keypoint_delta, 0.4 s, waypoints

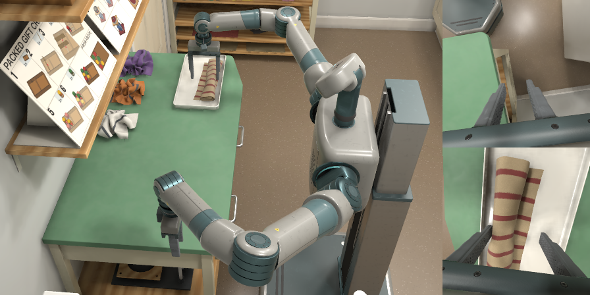R -92 1360 1891, 0 100 -1, -99 0 10, 100. L -152 1298 949, 1 100 0, -11 0 -99, 44. Base. Camera 2195, -1 69 73, 100 2 0

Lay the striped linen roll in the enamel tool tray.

R490497500499501502499500501 L501500499498501500498501500 B500500500
